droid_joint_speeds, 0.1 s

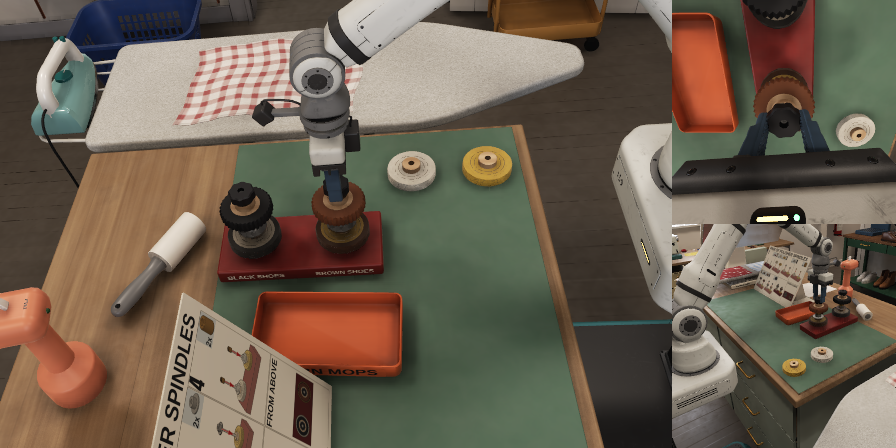R joints -4 34 91 0 55 2, 641 41 175, 0 0 -100, 4 -100 0, 36. Torso joints 600. Base. Camera 542 739 903, 10 -64 -76, -99 -3 -10

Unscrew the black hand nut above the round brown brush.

[0.00, 0.00, 0.00, 0.01, 0.00, -2.04, 1.00, 0.000, 0.000, 0.000, 0.00]
